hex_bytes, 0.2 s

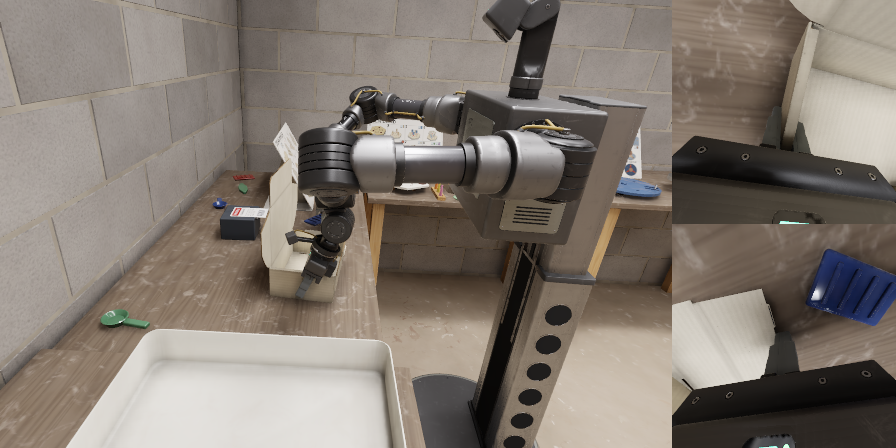R -11 568 1233, 0 100 2, 14 -2 99, 0. L -58 555 828, -39 92 4, 12 0 99, 9. Base. Camera 581, 2 41 91, 100 -5 0

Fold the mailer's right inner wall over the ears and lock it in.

8057DE7F3800800800FFF800800800800800800FFF800800800
